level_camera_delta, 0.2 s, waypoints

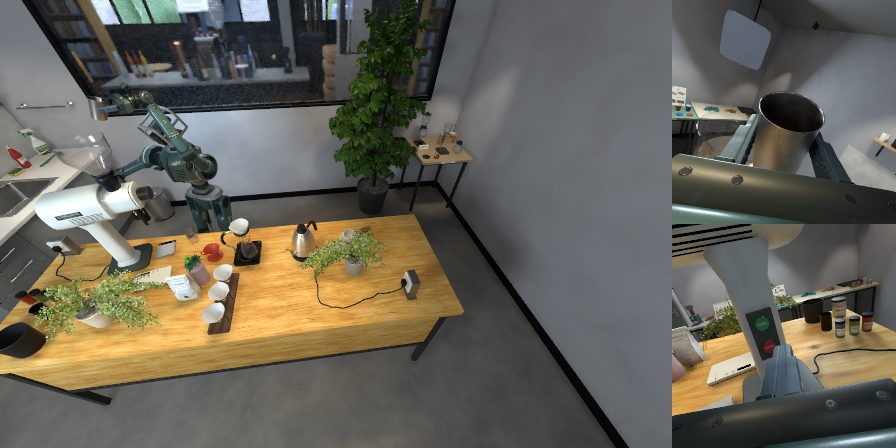R -1378 1033 1118, 6 8 -99, -100 -1 -6, 0. L -1088 410 1168, -58 -10 -81, -78 -18 59, 57. Base. Camera 1274, 0 70 71, 100 0 0

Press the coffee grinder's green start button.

R500500500500500500501 L493497493502501505490 B500500500
